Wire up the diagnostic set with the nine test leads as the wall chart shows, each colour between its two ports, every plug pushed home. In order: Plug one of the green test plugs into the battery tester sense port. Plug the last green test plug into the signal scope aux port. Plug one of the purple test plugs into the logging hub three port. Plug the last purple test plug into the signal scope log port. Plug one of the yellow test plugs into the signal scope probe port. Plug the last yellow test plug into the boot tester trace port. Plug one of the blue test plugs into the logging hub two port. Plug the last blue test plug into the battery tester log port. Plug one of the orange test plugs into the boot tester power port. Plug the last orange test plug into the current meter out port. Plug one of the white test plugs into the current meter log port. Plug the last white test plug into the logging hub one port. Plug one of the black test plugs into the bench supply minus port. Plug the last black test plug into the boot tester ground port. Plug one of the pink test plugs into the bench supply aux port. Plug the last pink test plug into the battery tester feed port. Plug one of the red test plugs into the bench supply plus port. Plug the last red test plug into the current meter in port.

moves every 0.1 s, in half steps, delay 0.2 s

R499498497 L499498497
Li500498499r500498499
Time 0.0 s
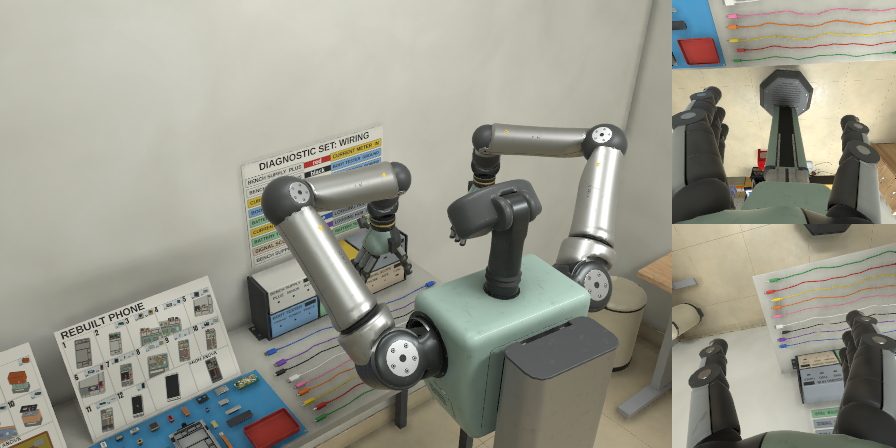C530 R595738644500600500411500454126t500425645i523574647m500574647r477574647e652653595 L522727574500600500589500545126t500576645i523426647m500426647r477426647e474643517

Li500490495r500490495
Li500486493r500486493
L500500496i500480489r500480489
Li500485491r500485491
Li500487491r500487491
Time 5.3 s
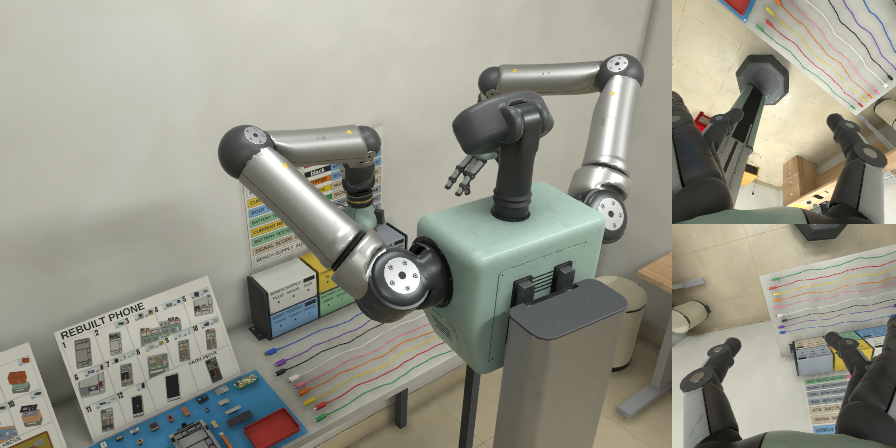C530 R595701642500600500411500454093t500441646i523603629m500553647r477603629e653613596 L511710567507600499534499594093t500559646i523397629m500448647r477397629e457617516

Rt500508499m500489500 L466568477500438496500t500492499m500511500
Rt500509500m500488500 L465570477503438495500t500492500m500512500
Rt500509500m500488500 L467568476503438495500t500491500m500512500
Rt500509500m500488500 L468570474503438495500t500491500m500512500e471550468
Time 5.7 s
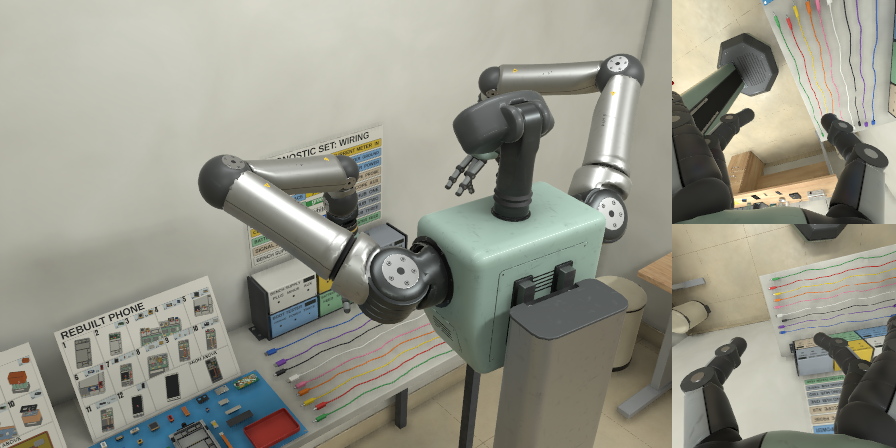C530 R595701642500600500411500454070t500450645i523603629m500538647r477603629e653613596 L503728562511599503481499598070t500550645i523397629m500462647r477397629e445633510

Rt500509500m500488500 L468570474504438495500t500491500m500512500
Rt500509500m500488500 L467568476504438495500t500491500m500512500
Rt500509500m500494500 L467568476502438496500t500490500m500506500
Rt500511500m500494500 L469568477504438497500t500489500m500506500
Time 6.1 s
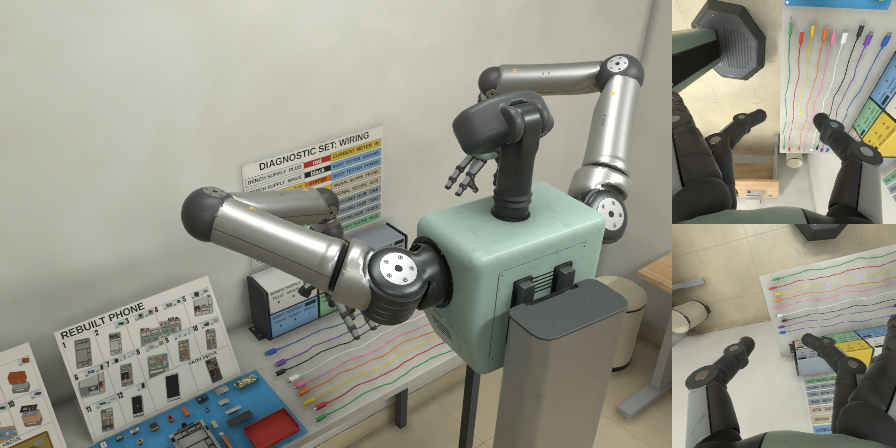C530 R595701642500600500411500454047t500459645i523603629m500524647r477603629e653613596 L495744557512599511438499578047t500541645i523397629m500476647r477397629e438645502

Rt500512500m500496500 L469570477505438498500t500488500m500504500
Rt500512500 L469570477507438499500t500488500
Rt500513500 L469568477507440499500t500487500e489558468
Rt500504499i500500501m500493498r500500501 L470568475506440501500t500496499m500507498e490560473
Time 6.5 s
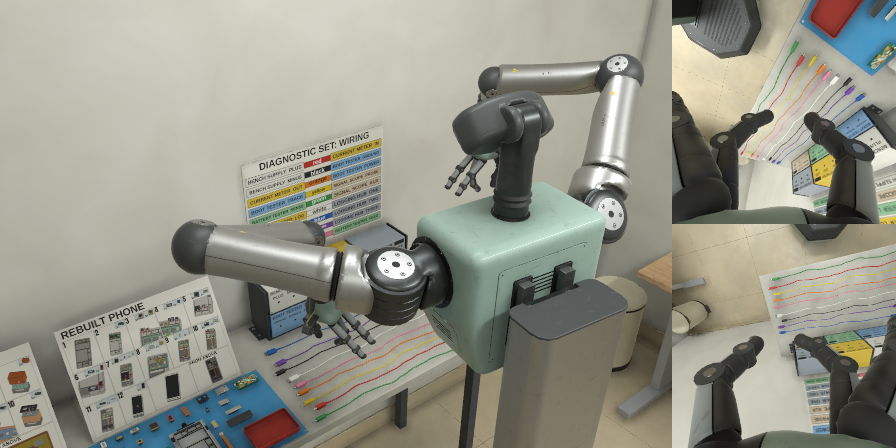C530 R595701642500600500411500454031t500469646i523603629m500519647r477603629e653613596 L489757554508598518411499546031t500530645i523397629m500481647r477397629e435654496

Rt500513495i500498502m500480491r500498502 L469568477506440501500t500488495i500503502m500521491r500503502e496548480
Rt500503500i500500501m500501500r500500501 L471568477507440499500t500498500i500500499m500499500r500500499e499550478
Rt500505499i500499501m500498499r500499501 L473562478507444499500t500498500i500499499m500499500r500499499e500552476
Rt500499501i500501499m500511504r500501499 L476554480504450500500t500500502i500498498m500488504r500498498e502546486
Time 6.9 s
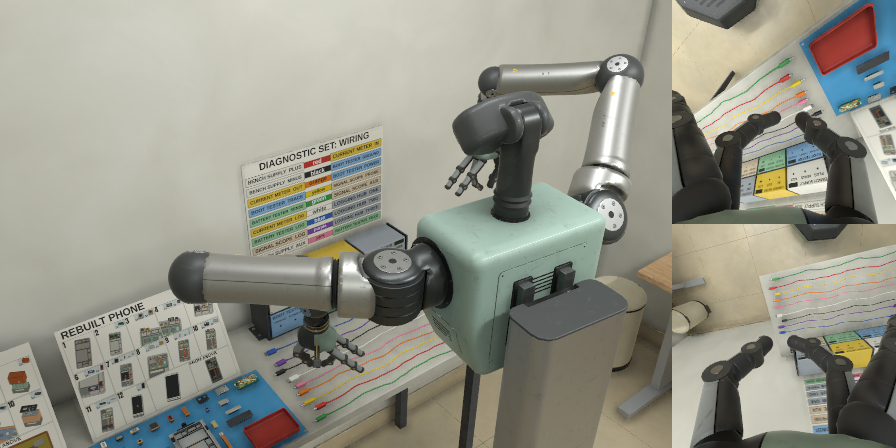C530 R595701642500600500411500454009t500480644i523602629m500507643r477602629e653613596 L482773549498597524400498501009t500520643i523400631m500493643r477400631e433665490

Rt500500501 L480542486504460500500m500494502e503528495
L487532490504470500500i500496496r500496496
L494518493502484501500i500497498r500497498
L499504497500496500500
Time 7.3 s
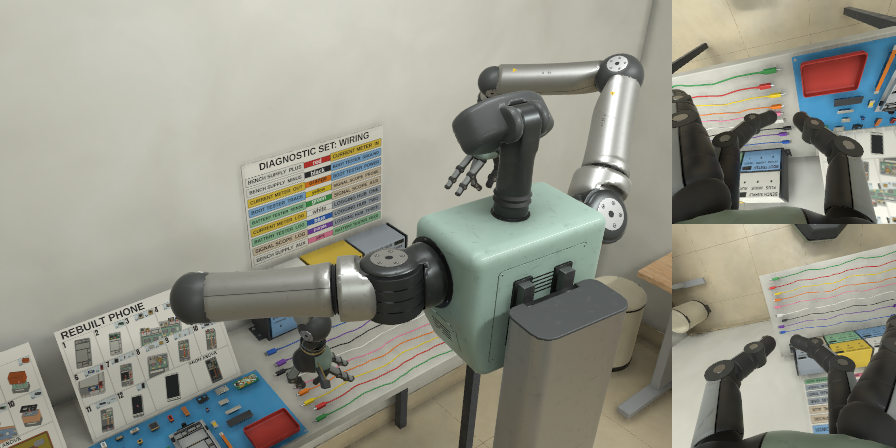C530 R595701642500600500411500454017t500481645i523603629m500516646r477603629e653613596 L476785546490596525407500464018t500519645i523402633m500484646r477402633e433676486

Li500496496r500496496
hold
Li500498498r500498498
hold
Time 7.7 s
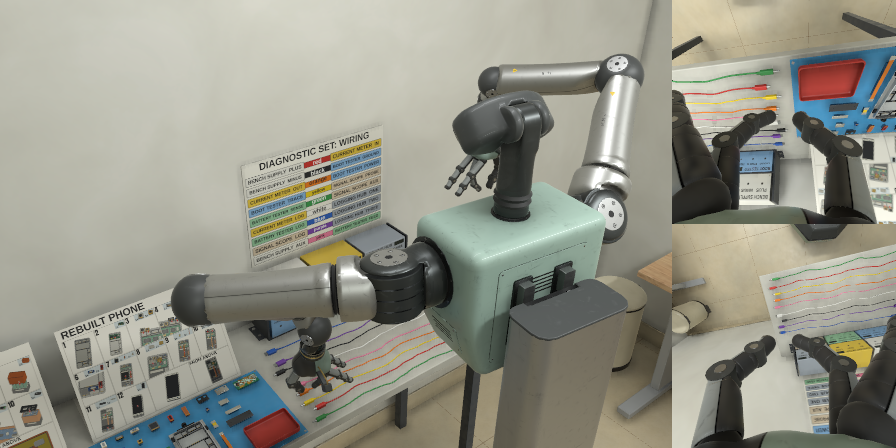C530 R595701642500600500411500454018t500481645i523603629m500517646r477603629e653613596 L476786545489596525407500462018t500519645i523398630m500483647r477398630e433676486

R502498496 L504498497
L504496497
hold
R502498496 L501498498
hold
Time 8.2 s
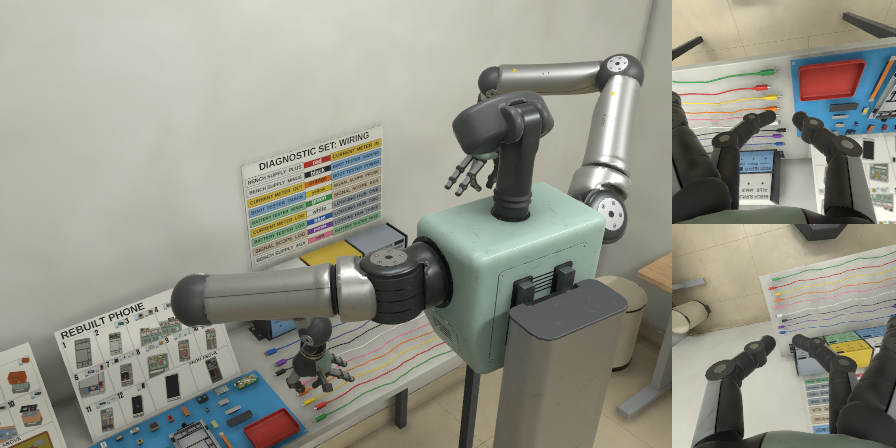C530 R595701642500600500411500454018t500481645i523603629m500517646r477603629e653613596 L476786545489596525407500462018t500519645i523397629m500483647r477397629e433676486

hold
R504498497
R507498499
R514496502502502501500
R524494505502504501500
R535494505502506501500
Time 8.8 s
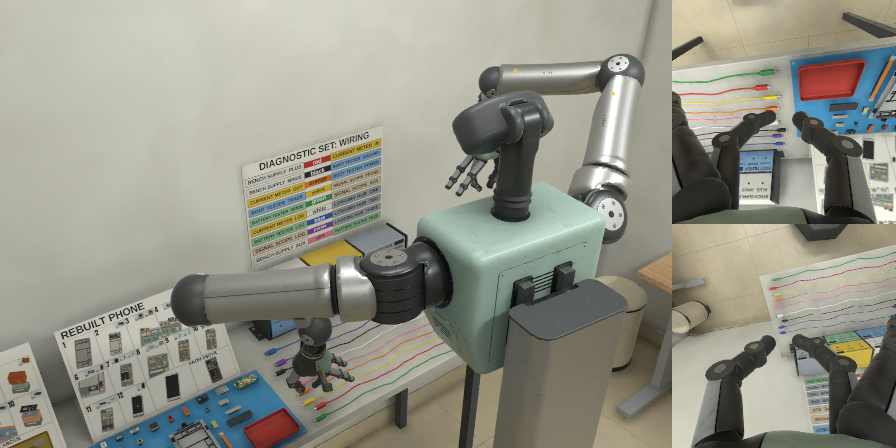C530 R595701642500600500411500454018t500481645i523603629m500517646r477603629e654613595 L476786545489596525407500462018t500519645i523397629m500483647r477397629e433676486

R543494507504508500500e520496485
R549494508504508500500e525494481
R557494507504510502500e532500480
R564498506504512502500e540504477
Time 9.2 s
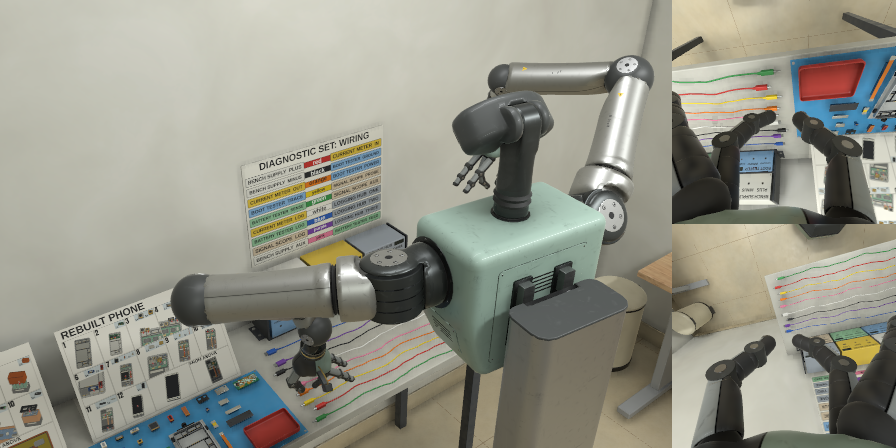C530 R602700644500600502409501459018t500481645i523603629m500517646r477603629e658613593 L476786545489596525407500462018t500519645i523397629m500483647r477397629e433676486

R571500505505512504500e543506474
R572504501505512504500e547508471
R574508497502512505500e549514472
R574514493502512505500e549520470
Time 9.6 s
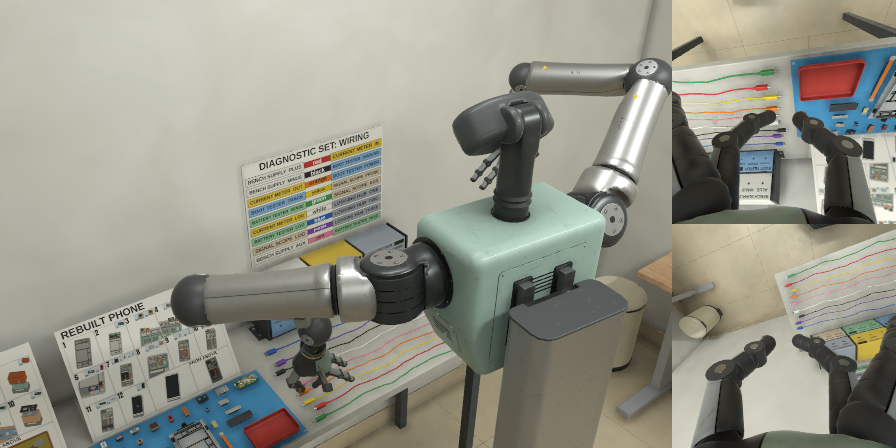C530 R615699646498600505406500466018t500481645i523603629m500517646r477603629e668614587 L476786545489596525407500462018t500519645i523397629m500483647r477397629e433676486

R570522489501512507500e550524468
R564530482498512508500e552532469
R557536478498510510500e550538473
R547546476497508512500e550546475
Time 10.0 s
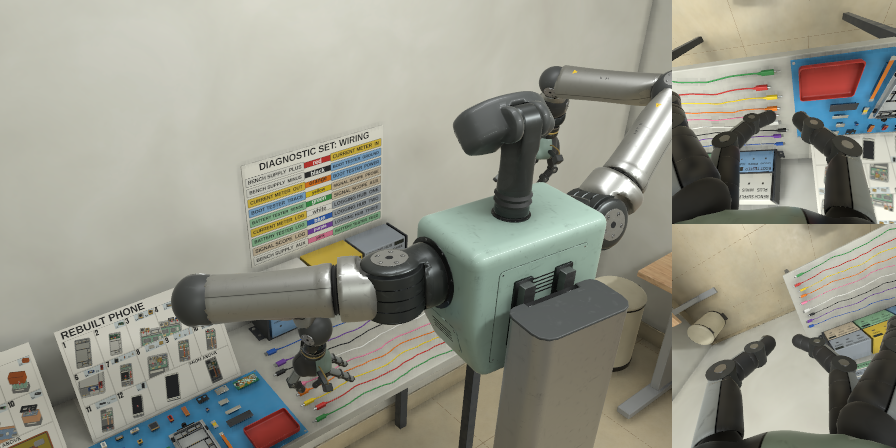C530 R632703645493600507403495475018t500481645i523603629m500517646r477603629e680619580 L477786545489596525407500462018t500519645i523397629m500483647r477397629e433676486

R535556472497506512500e546552477
R527568471497506512500e543560480
R516580475498506510500e536566488
R506594478500506504500e529574498
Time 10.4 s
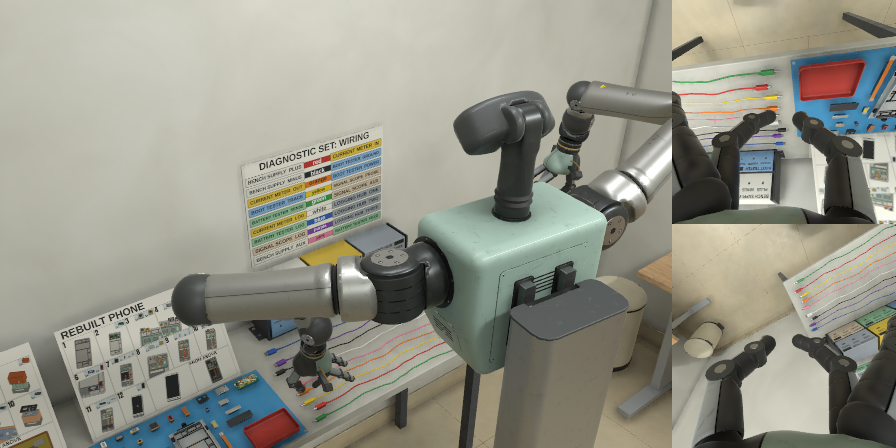C530 R643715640483598505403485482018t500481645i523603629m500517646r477603629e694633572 L477785545489596525407499462018t500519645i523397629m500483647r477397629e433676486

R496600480504506502500e523578502
R482604478504506502500e517578506
R467602476504504500500e509582513
R453596473504500500500e499580522
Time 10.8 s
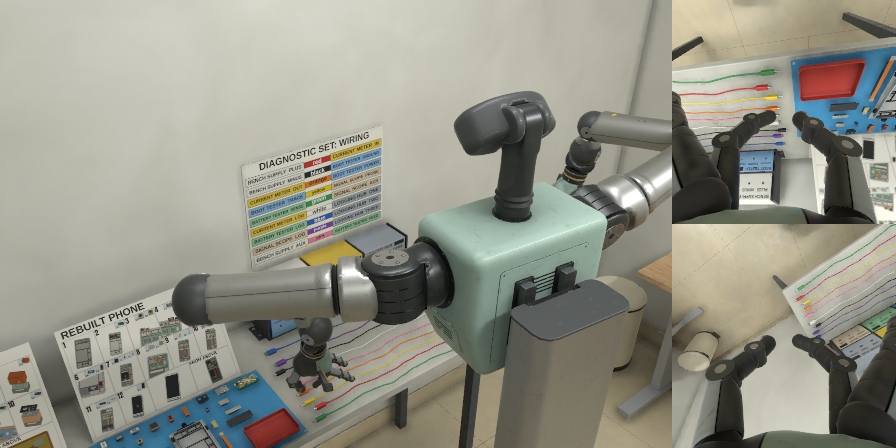C530 R644733636480598506403481487018t500481645i523603629m500517646r477603629e699645572 L477785545489596525407499462018t500519645i523397629m500483647r477397629e433676486

R441586474504496500500e493574528
R433580473506494501500
R426572469507494499500
R423562466507492499500e474560536
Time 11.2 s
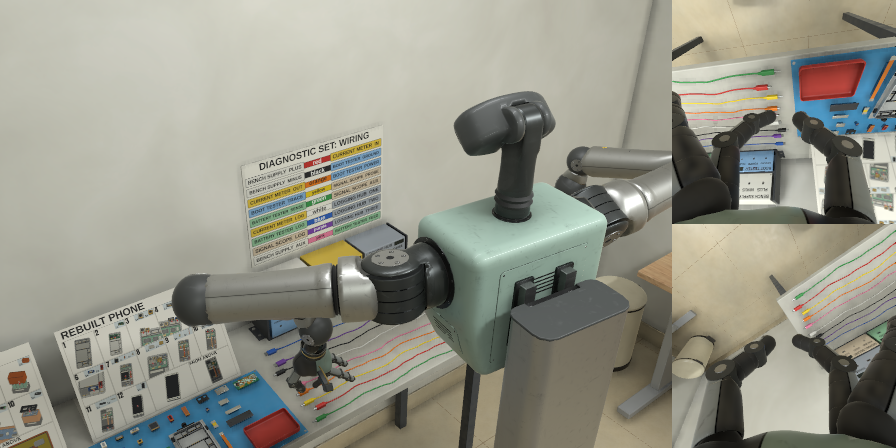C530 R633757631479597509403480486018t500481645i523603629m500517646r477603629e699665577 L477785545489596525407499462018t500519645i523397629m500483647r477397629e433676486

R422552468510490498500e468544540
R417546470512486499500e464540543
R422540468510486498500e462538542
R433530468511488496500e462532539
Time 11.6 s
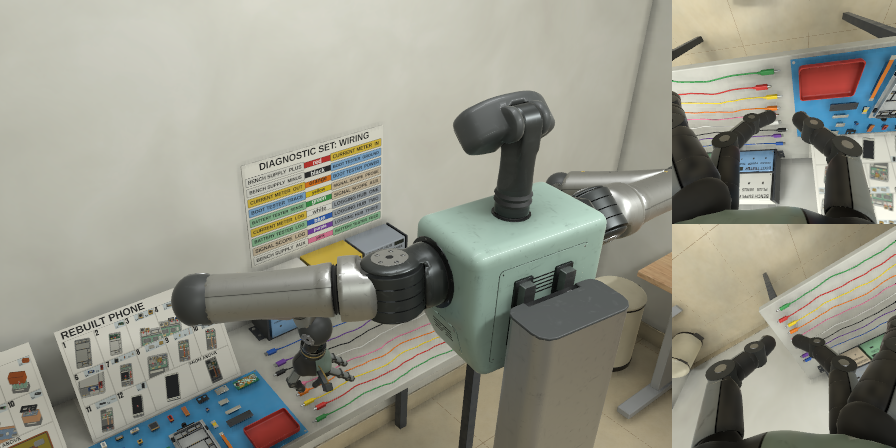C530 R619769625479597513404482480018t500481645i523603629m500517646r477603629e694674583 L477785545489596525407499462018t500519645i523397629m500483647r477397629e433676486

R439522471512488497500e461526537
R445516472512486497500e459518536
R455512474512486497500e460512532
R461512475511488496500e465508532
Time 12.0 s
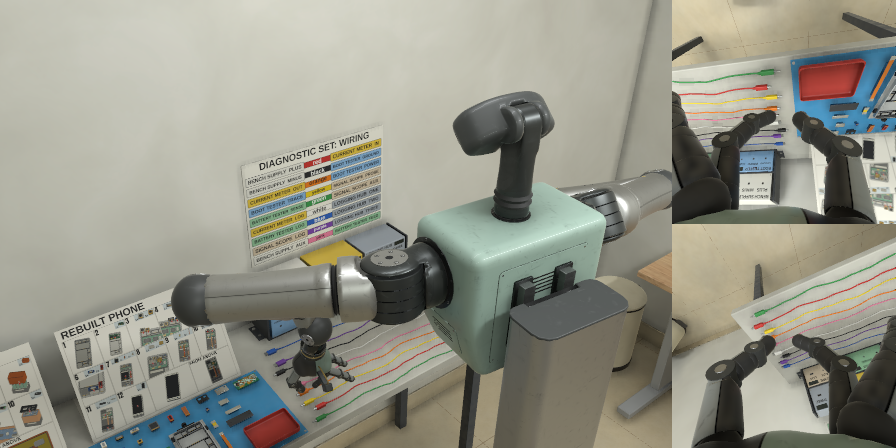C530 R601777618480596519406486468018t500481645i523603629m500517646r477603629e683682594 L476785545489596525407500462018t500519645i523397629m500483647r477397629e433676486

R472514476509488495500e465506528
R483516474505486494500e469504523
R493516472503486493500e475502519
R501516474503488493500e478502514
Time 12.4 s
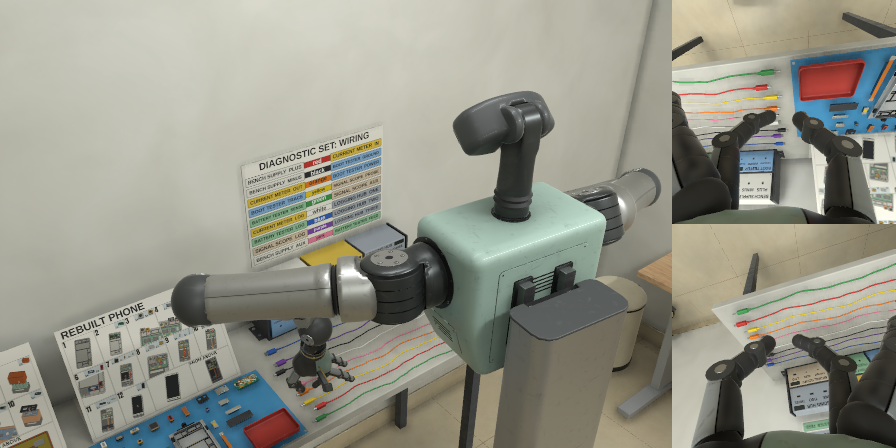C530 R594780614480595524409492459018t500481645i523603629m500517646r477603629e678683598 L476785545489596525407500462018t500519645i523397629m500483647r477397629e433676486

R505516476502488492500e485502513
R508514479501490494500e487500509
R506510483500492496500
R505506489500494496500
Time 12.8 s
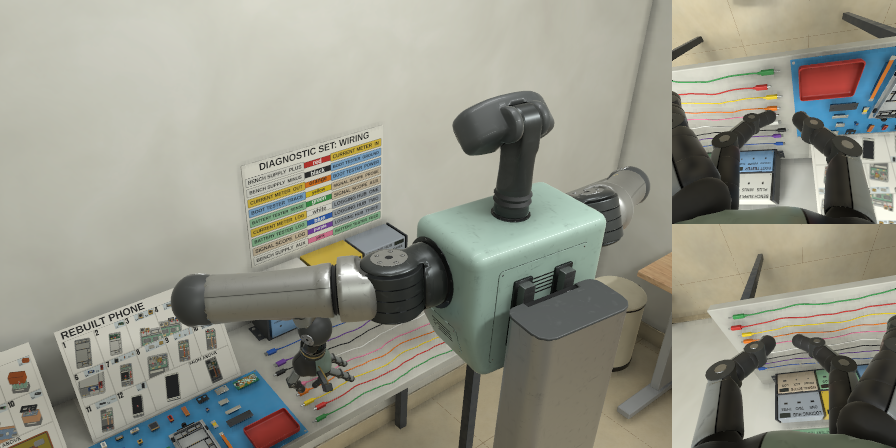C530 R593784609484596524413498450018t500481645i523603629m500517646r477603629e673684601 L476785545489596525407500462018t500519645i523397629m500483647r477397629e433676486

hold
hold
hold
B502499501
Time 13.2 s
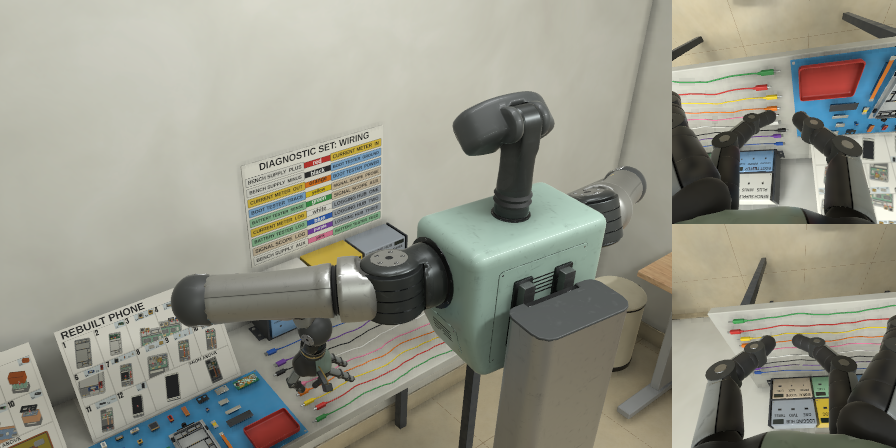C530 R594786606485596523415500447018t500481645i523603629m500517646r477603629e672684602 L476786545489596525407500462018t500519645i523397629m500483647r477397629e433676486

B508494503
B519487507
B530480512
B539475515
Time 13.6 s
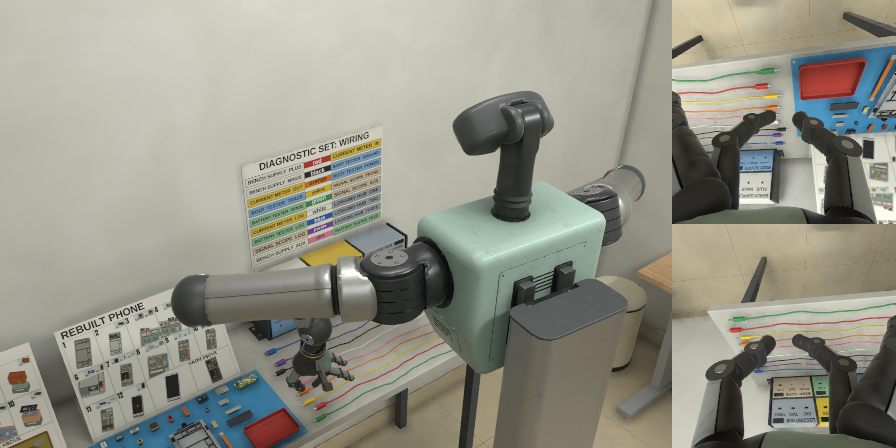C530 R593785610485596524416501446018t500481645i523603629m500517646r477603629e671684608 L476785547489596525408500461018t500519645i523397629m500483647r477397629e434676490

B546470518
B551467520
B550468520
B548469519
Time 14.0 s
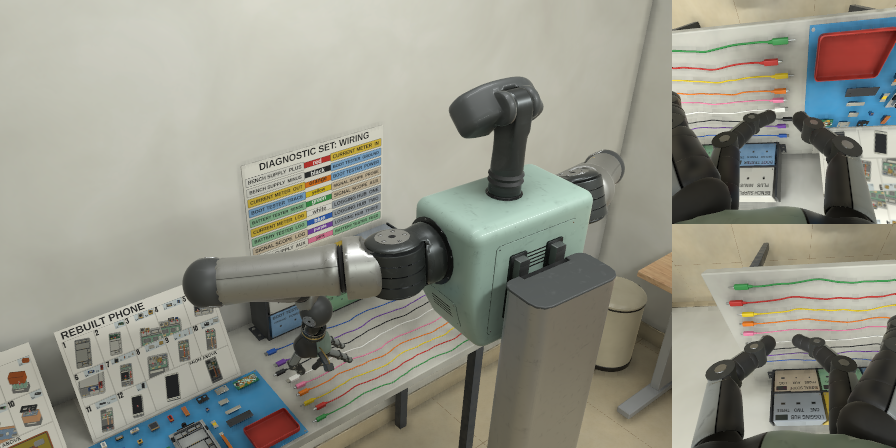C530 R589786635484596522419500441018t500481645i523603629m500517646r477603629e667684636 L476786567488596524410500456018t500519645i523397629m500483647r477397629e436676505

B544472517
B537476514
B528481511
B518488507
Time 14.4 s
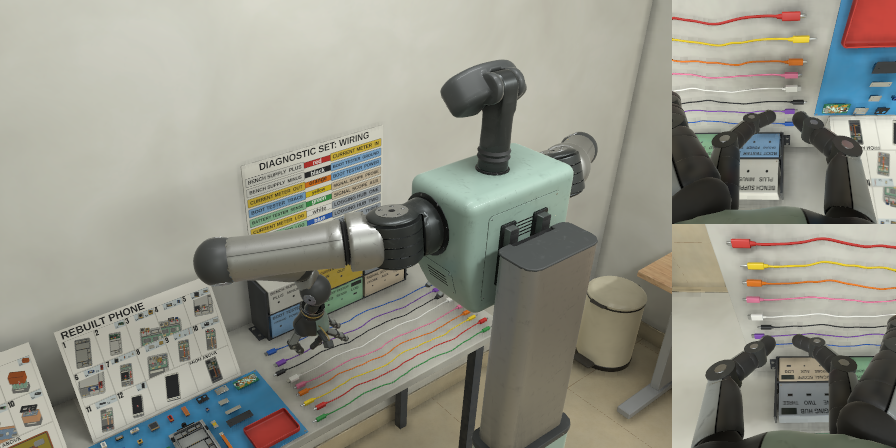C530 R584786659483596521422500437018t500481645i523603629m500517646r477603629e662684663 L474786584486596523412499452018t500519645i523397629m500483647r477397629e438676520

hold
hold
B500500500
E501508
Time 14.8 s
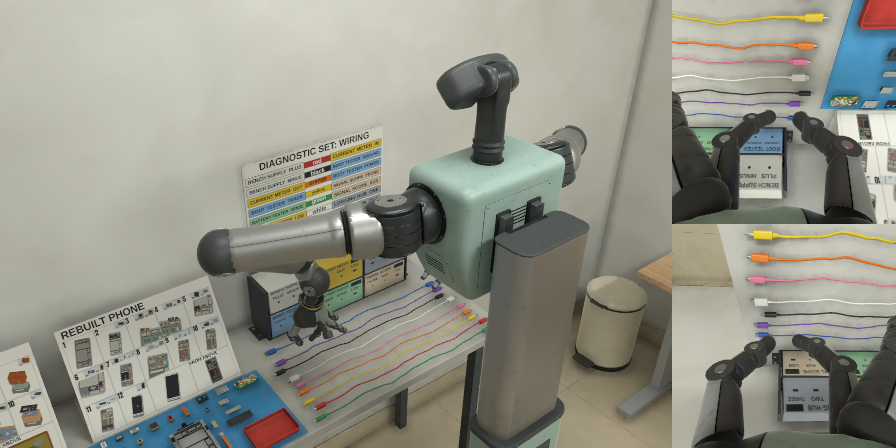C530 R582786664483596521423500436018t500481645i523603629m500517646r477603629e660684670 L473786589486596523413499451018t500519645i523397629m500483647r477397629e438676524

E504526
E507542
E507543
hold
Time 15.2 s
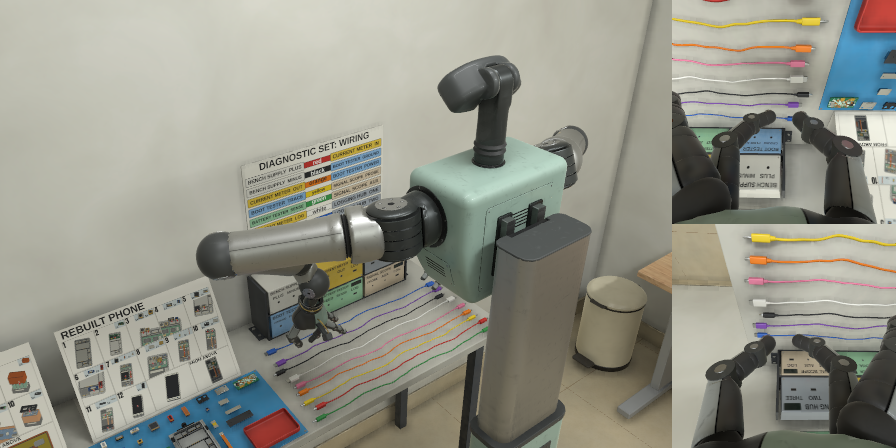C530 R582786664483596521423500436018t500481645i523603629m500517646r477603629e660684670 L473786588486596523413500451018t500519645i523397629m500483647r477397629e438676524

hold
hold
hold
hold
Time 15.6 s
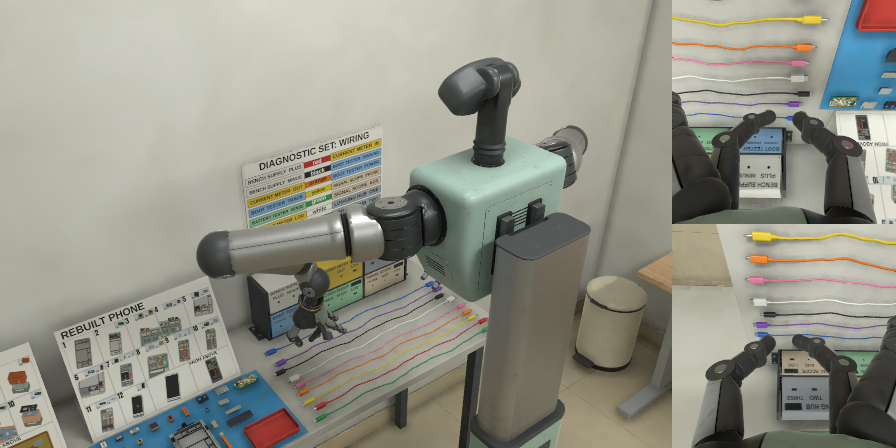C530 R582786664483596521423500436018t500481645i523603629m500517646r477603629e660684670 L473785588486596523413500451018t500519645i523397629m500483647r477397629e438676524

hold
hold
R506502495499508502500 L503502492500492500500
R512506489497518501500 L506508485499482497500
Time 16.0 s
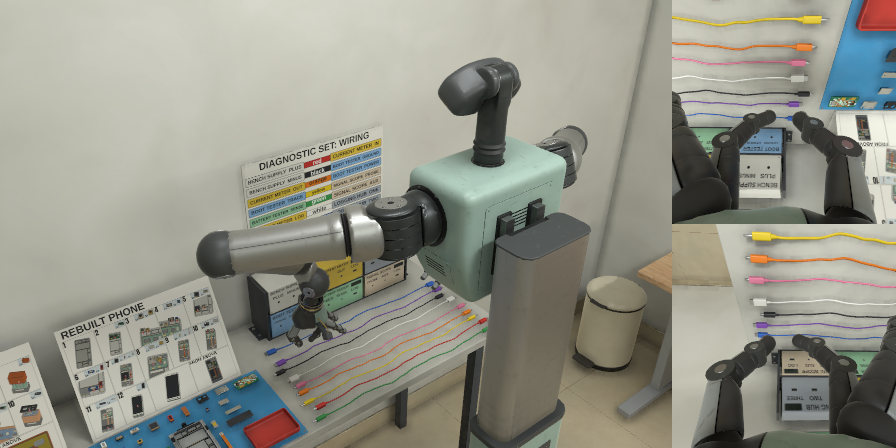C530 R582786664483596521423500436018t500481645i523603629m500517646r477603629e660684670 L473786588486596523413500451018t500519645i523397629m500483647r477397629e438676524

R516512484496526499500 L507512478499474494500
R518516481494532501500 L505514475499470494500
R521518480494534501500 L506516473501466496500
R520516482494534501500 L509516472501466496500
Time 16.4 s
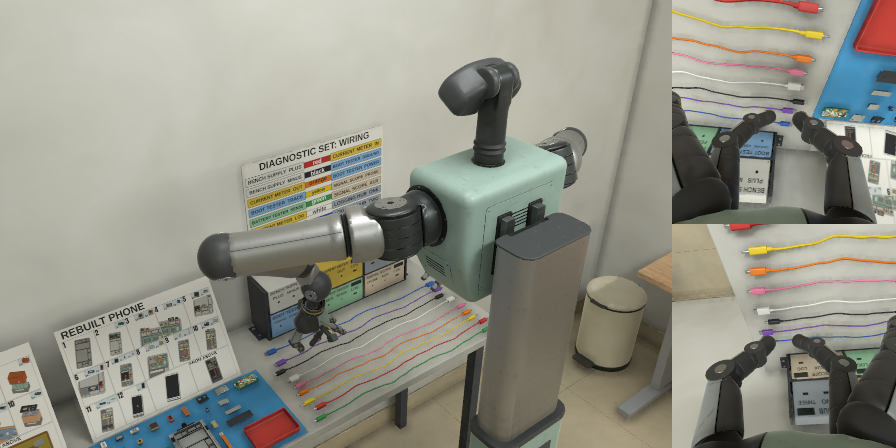C530 R585788662485597521414498449018t500481645i523603629m500517646r477603629e659685670 L474788585486597520421501438018t500519645i523397629m500483647r477397629e438677524

R521516480494534501500 L509514472499466494500
R520514482494534501500 L506514473499466494500
R520514482494534501500 L507516476499466494500e501508506
R518514484494534501500 L508516474499466494500e501506506
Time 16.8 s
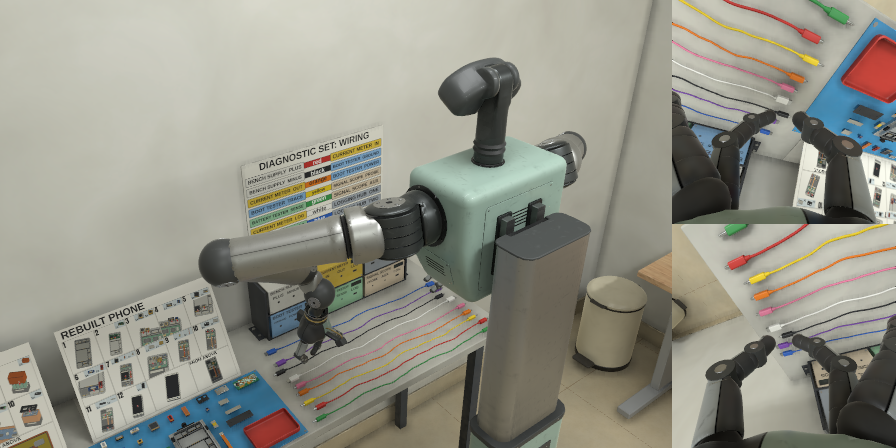C530 R590792657491598520403496476018t500481645i523603629m500517646r477603629e659689669 L476792578485598516443504418018t500519645i523397629m500483647r477397629e439681523

R520516482494534501500 L507514476499466494500
R520516482494534501500 L506516473499466494500
R520516482494534501500 L508516471499466494500
R520514482494534501500 L508514474499466494500
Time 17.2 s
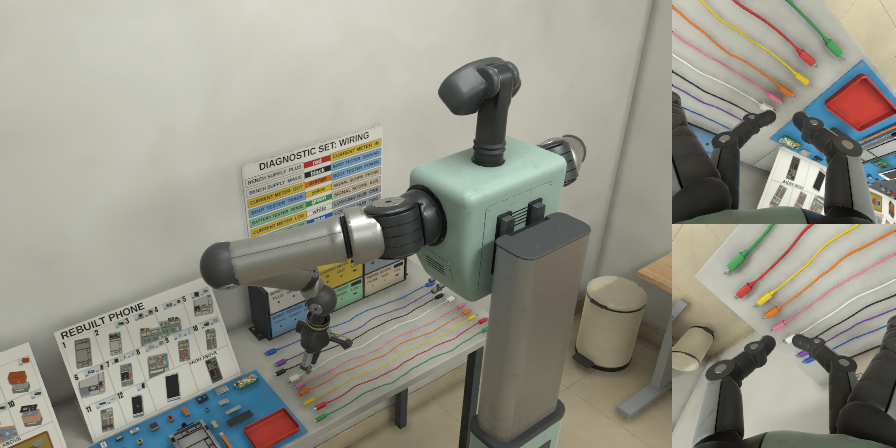C530 R593796654494598518400494499018t500481645i523603629m500517646r477603629e659690668 L477795574485598511464505407018t500519645i523397629m500483647r477397629e439682523

R520514482494534501500e497504501 L508514474499466494500
R520516482494534501500 L507514476499466494500
R520516482494536501500 L506516473499466494500
R520516482493536500500 L506516473499468494500e501504488
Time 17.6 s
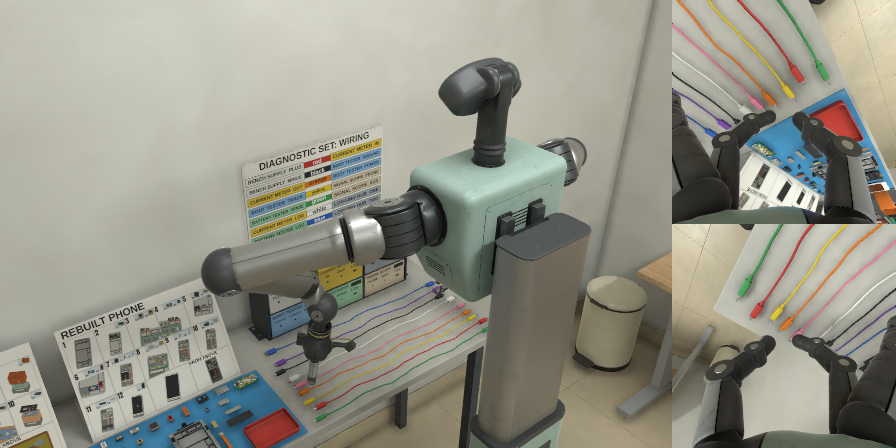C530 R597799650498599515404494526018t500481645i523603629m500517646r477603629e660692668 L478799568487599507490505401018t500519645i523397629m500483647r477397629e440685522

R520516482493534503500 L508516471499466494500e501504488
R521516480493534503500 L508516471499466494500e502504487
R524518480494534501500 L508516471501466496500e503504485
R524518480494534501500 L508516471501466496500
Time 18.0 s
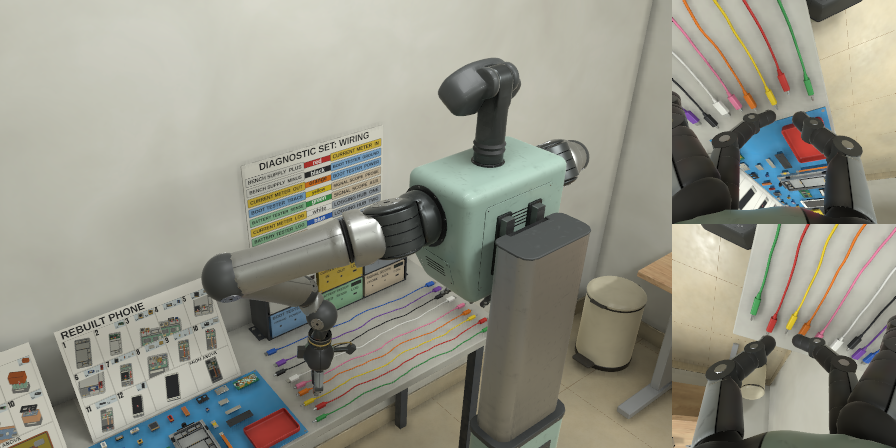C530 R602803646500599510414495551018t500481645i523603629m500517646r477603629e661693666 L480803562490599503516504401018t500519645i523397629m500483647r477397629e440686519

R522518481494530501500 L508518471499470494500
R520516482494528501500 L506516473499474494500
R518514484497522501500 L506514477501478496500
R515510486497516501500 L505510482499482497500
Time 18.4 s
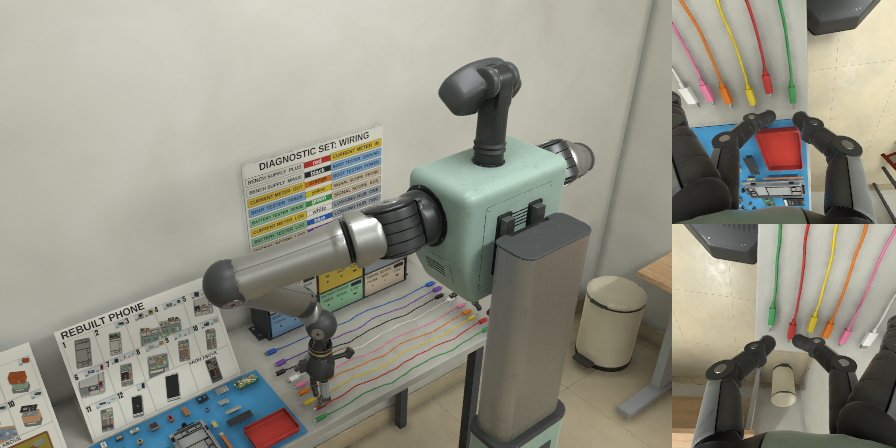C530 R606807642502600505429498571018t500481645i523603629m500517646r477603629e664694664 L481807556494600500539502408018t500519645i523397629m500483647r477397629e441687515

L503504488
R502500497500502500500
R501500498
hold
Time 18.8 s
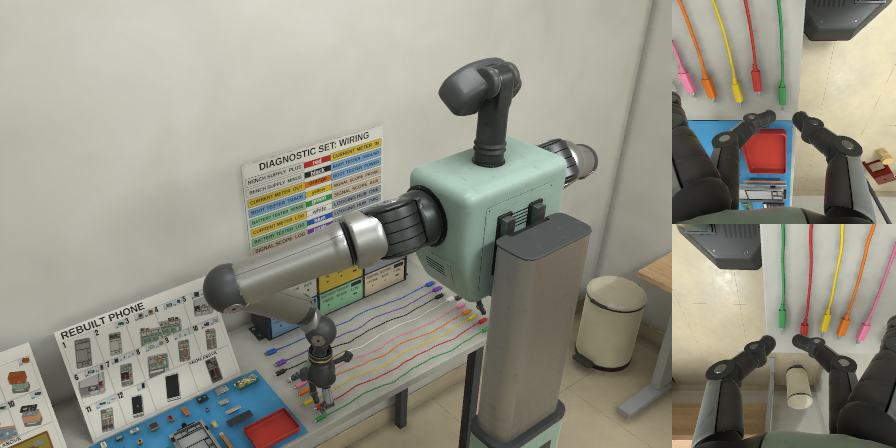C530 R609809640502600504437499577018t500481645i523603629m500517646r477603629e666695663 L482808553496600499549502413018t500519645i523397629m500483647r477397629e442688512

hold
hold
R496510495500502500500 L505512503
R490524490 L509524508
R486532488500502500500 L512532511
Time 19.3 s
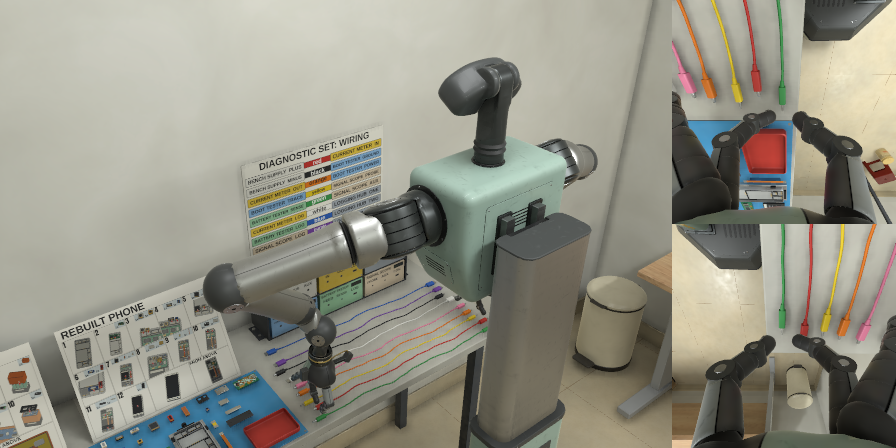C530 R608810640502600504437499578018t500481645i523603629m500517646r477603629e665696663 L482809554496600499549502413018t500519645i523397629m500483647r477397629e442689513

R486532488 L512534511
R491530492 L508530506503500499500
R498524496 L503522502
R499516497 L502516497e501506513
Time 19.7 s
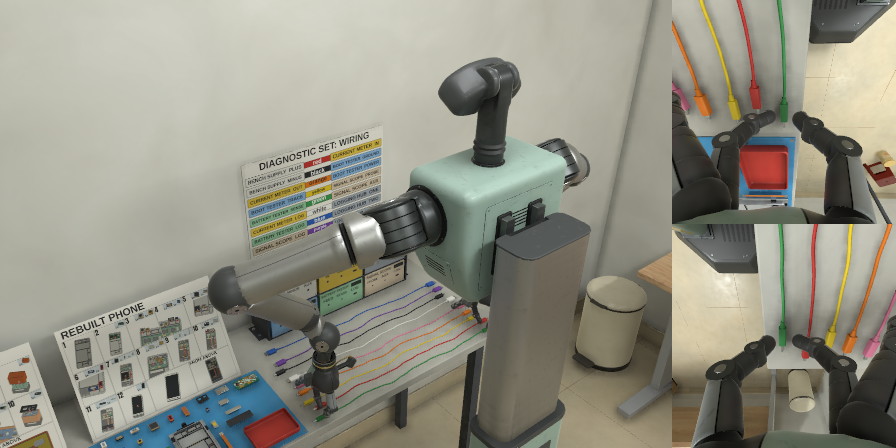C530 R605817638503600503438499578018t500481645i523603629m500517646r477603629e661701663 L484817556496600500549502413018t500519645i523397629m500483647r477397629e443694518

R501512496 L501512498
R501508498 L500506500
hold
hold
